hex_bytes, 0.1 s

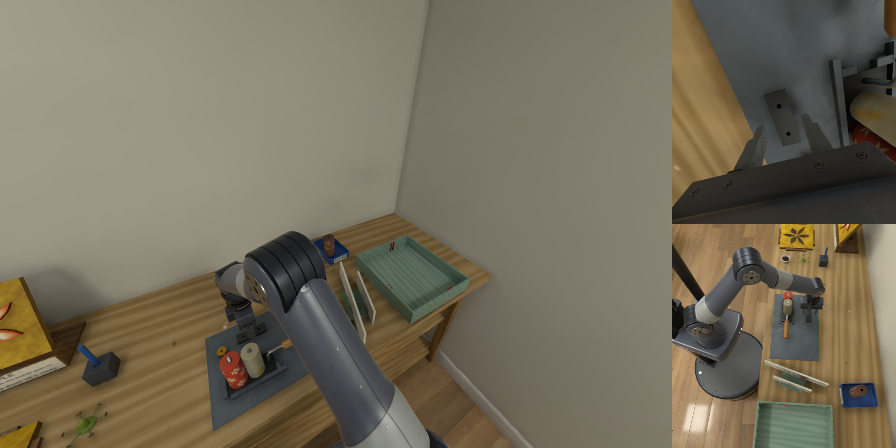R -274 667 420, 0 100 0, 50 0 -87, 50. Base. Camera 1529, 0 55 84, 100 0 0

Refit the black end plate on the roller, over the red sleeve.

8037FC85D7F8806800987800800800
